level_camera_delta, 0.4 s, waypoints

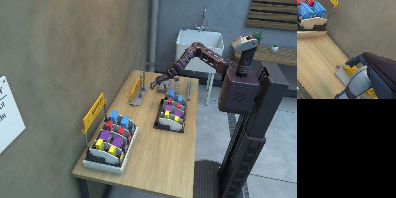R 99 797 1227, -13 99 0, -99 -13 0, 81, tips 12 -11 103, 20 85 106, 5 90 105, -8 33 55, -18 33 50. Base. Camera 965, 2 58 81, 100 -4 0

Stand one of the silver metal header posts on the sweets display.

R466472535502507498474t500519502i500488500m500483500r500500500l500500500 B500500500
